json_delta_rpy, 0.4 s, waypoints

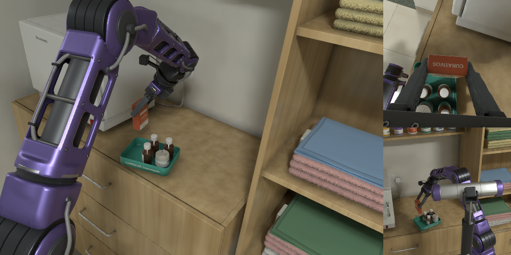R 529 269 993, -13 56 -82, 97 23 0, 55. Camera -92 -350 1480, 70 47 -53, 59 -80 7

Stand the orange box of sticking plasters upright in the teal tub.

{"arm": {"position": {"x": -28.6, "y": -6.9, "z": -8.6}, "rotation": {"roll": 0.0, "pitch": 0.0, "yaw": 4.5}, "grip": 0.63}}
